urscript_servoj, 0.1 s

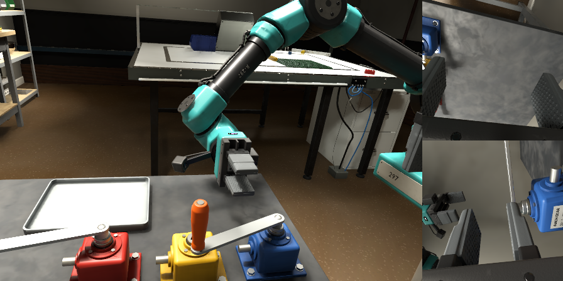R joints -2 61 76 78 73 135, 682 20 918, 1 100 -1, 0 -1 -100, 32. L joints -10 22 108 -24 56 24, 564 262 1052, 0 0 -100, 0 100 0, 94. Camera 848 425 1176, -23 -89 -40, -97 21 7
servoj([-0.0364, 1.0612, 1.3308, 1.3545, 1.2803, 2.3531]) # right
rq_move(169) # right
servoj([-0.1731, 0.3813, 1.8836, -0.4175, 0.9816, 0.4258]) # left
rq_move(0) # left

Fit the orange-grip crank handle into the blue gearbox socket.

servoj([-0.0307, 1.0244, 1.3436, 1.3385, 1.2859, 2.3804]) # right
rq_move(105) # right
